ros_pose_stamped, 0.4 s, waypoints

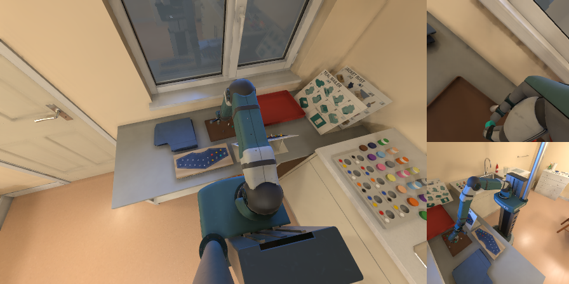R 674 -6 67, 1 0 -100, 100 -4 1, 1, tips 15 35 125, 16 59 125, 7 44 68. Base. Camera 6 160 934, 50 -9 -86, -19 -98 0
pose: {position: {x: 0.6744, y: -0.0060, z: 0.0669}, orientation: {x: 0.720, y: 0.694, z: 0.003, w: 0.002}}
gripper: {position: 0.0014}
thumb: {thumb_x: 0.0153, thumb_y: 0.0351, thumb_z: 0.1246}
index: {index_x: 0.0159, index_y: 0.0591, index_z: 0.1252}
middle: {middle_x: 0.0067, middle_y: 0.0438, middle_z: 0.0680}
base: {forward: 0.0000, left: 0.0000, turn_left: 0.000}

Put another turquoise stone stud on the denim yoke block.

pose: {position: {x: 0.5406, y: 0.0606, z: 0.0809}, orientation: {x: 0.674, y: 0.739, z: 0.000, w: 0.000}}
gripper: {position: 0.0004}
thumb: {thumb_x: 0.0161, thumb_y: 0.0416, thumb_z: 0.1229}
index: {index_x: 0.0167, index_y: 0.0539, index_z: 0.1237}
middle: {middle_x: 0.0066, middle_y: 0.0437, middle_z: 0.0678}
